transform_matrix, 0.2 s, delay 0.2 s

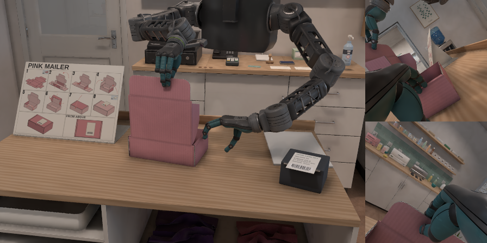R 723 46 275, 40 6 -91, 90 14 41, 0, tips 15 40 123, 19 53 125, 6 52 125, -10 41 59. L 600 167 59, 11 -52 -85, -19 83 -53, 73, tips 15 -5 125, 22 -95 124, 4 -89 125, -13 -90 121. Base. Camera 1666 606 547, -83 -45 -34, -47 88 0
right matrix: -0.157 0.901 0.404 0.723 0.988 0.144 0.063 0.046 -0.001 0.409 -0.913 0.275; gripper: 0.000; thumb: 0.015 0.040 0.123; index: 0.019 0.053 0.125; middle: 0.006 0.052 0.125; ring: -0.010 0.041 0.059
left matrix: -0.976 -0.187 0.113 0.600 -0.218 0.828 -0.516 0.167 0.003 -0.528 -0.849 0.059; gripper: 0.073; thumb: 0.015 -0.005 0.125; index: 0.022 -0.095 0.124; middle: 0.004 -0.089 0.125; ring: -0.013 -0.090 0.121
base: 0.000 0.000 0.000

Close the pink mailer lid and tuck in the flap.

right matrix: -0.154 0.726 0.671 0.701 0.988 0.116 0.101 0.041 -0.004 0.678 -0.735 0.269; thumb: 0.018 0.073 0.106; index: 0.019 0.037 0.117; middle: 0.004 0.033 0.113; ring: -0.010 0.042 0.056
left matrix: -0.973 -0.205 0.105 0.597 -0.230 0.859 -0.457 0.168 0.003 -0.469 -0.883 0.038; gripper: 0.058; index: 0.019 -0.058 0.121; ring: -0.013 -0.090 0.122
